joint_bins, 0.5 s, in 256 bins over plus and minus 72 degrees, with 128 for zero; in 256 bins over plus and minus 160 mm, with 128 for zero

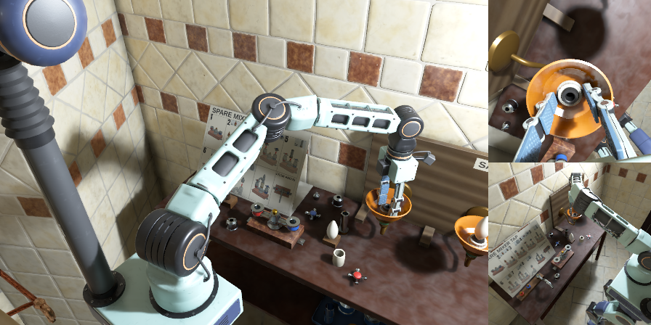R joints -10 73 -67 64 -117 -79 -10, 626 -212 175, -1 0 -100, -62 -79 1, 50. Torso joints 411. Camera -255 -458 991, 59 53 -61, 64 -77 -6

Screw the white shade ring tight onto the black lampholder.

128 128 128 128 128 128 128 60 128
